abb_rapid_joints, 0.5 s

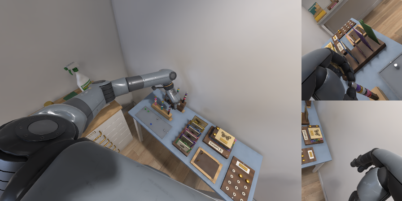R joints 62 138 -79 68 -43 86 112, 253 -681 1362, -25 -12 -96, 93 24 -28, 96, tips 17 -13 122, 29 106 123, 6 107 125, -18 107 121. L joints 51 34 -56 77 96 -74 -76, 550 50 958, 2 0 -100, 43 90 1, 2, tips 17 -32 107, 25 -56 109, 6 -45 64, -13 -42 57. Torso joints 811. Base. Head 22 53. Camera 119 27 1558, 56 22 -80, 37 -93 0
T_ROB_R: MoveAbsJ [61.6,138.2,-78.8,67.8,-43.0,86.3,112.1], vmax, fine, tool0;
T_ROB_R: g_MoveTo 96.0;
T_ROB_R: Set_thumb [16.8,-12.7,121.9];
T_ROB_R: Set_index [29.1,106.0,123.5];
T_ROB_R: Set_middle [5.6,107.0,124.6];
T_ROB_R: Set_ring [-18.0,106.8,121.1];
T_ROB_L: MoveAbsJ [51.5,34.3,-55.7,77.5,96.5,-74.2,-76.0], vmax, fine, tool0;
T_ROB_L: g_MoveTo 1.8;
T_ROB_L: Set_thumb [16.8,-32.3,107.0];
T_ROB_L: Set_index [24.8,-56.2,108.6];
T_ROB_L: Set_middle [5.6,-45.1,64.1];
T_ROB_L: Set_ring [-13.5,-41.7,56.6];
Set_torso [811.3];
Set_base [0.0,0.0,0.0];
Set_head [21.8,52.9];

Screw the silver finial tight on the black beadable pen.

T_ROB_R: MoveAbsJ [61.6,138.2,-78.7,68.0,-43.0,86.3,112.2], vmax, fine, tool0;
T_ROB_R: Set_index [29.1,105.9,123.5];
T_ROB_L: MoveAbsJ [58.3,25.7,-58.0,63.3,99.1,-89.4,-99.4], vmax, fine, tool0;
T_ROB_L: g_MoveTo 0.0;
T_ROB_L: Set_thumb [18.4,-38.9,104.6];
T_ROB_L: Set_index [23.8,-49.4,104.9];
T_ROB_L: Set_middle [5.6,-44.6,64.5];
T_ROB_L: Set_ring [-13.3,-41.6,57.1];
Set_base [0.1,0.0,0.0];
